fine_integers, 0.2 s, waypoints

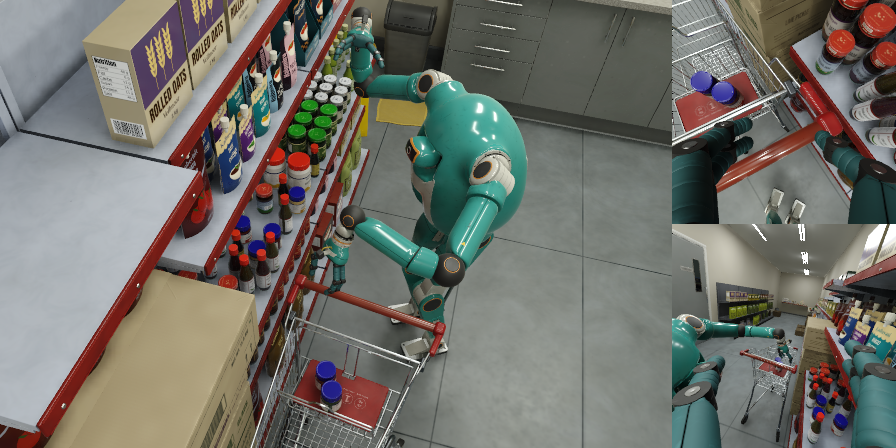R 300 -242 1329, 31 95 -7, 94 -29 20, 126, tips 0 -75 146, 12 74 147, -12 74 147. L 553 316 956, 41 17 -89, 41 -91 1, 68, tips 0 43 145, 12 -42 147, -12 -42 147. Base. Camera 832 1385 2412, -19 -65 -74, -97 25 3
29983,-24203,132926,-14163,-12628,-15333,12610,0,-7488,14559,1151,7362,14674,-1151,7362,14674,55256,31579,95571,-29112,-6215,-6933,6768,0,4278,14534,1151,-4212,14652,-1152,-4190,14666,0,0,0

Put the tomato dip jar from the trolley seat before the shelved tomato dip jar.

29945,-24217,132987,-14160,-12630,-15334,12610,0,-7487,14559,1151,7360,14675,-1152,7360,14675,55845,39987,91127,-27337,-10293,-6294,6872,0,4301,14534,1151,-4262,14650,-1151,-4286,14663,-33,25,0
